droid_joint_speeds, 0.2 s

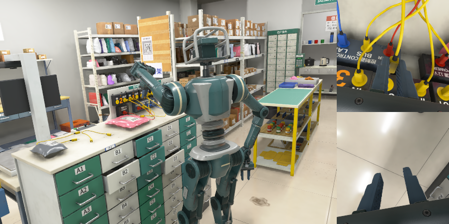R joints 2 56 -85 80 -164 25 -81, 93 -378 583, -1 -1 -100, 44 90 -1, 34. L joints 122 13 -124 66 107 -73 69, 627 131 1191, 36 16 -92, -40 92 1, 13. Torso joints 486. Base. Camera -1089 857 1515, 85 -46 -24, -49 -87 -6

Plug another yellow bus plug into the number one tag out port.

[0.00, -0.01, 0.00, -0.01, 0.01, -0.01, -0.01, 0.69, -0.13, -0.04, 0.05, -0.20, -0.08, -0.04, -0.07, 1.00, 0.002, 0.000, 0.000, 0.00]
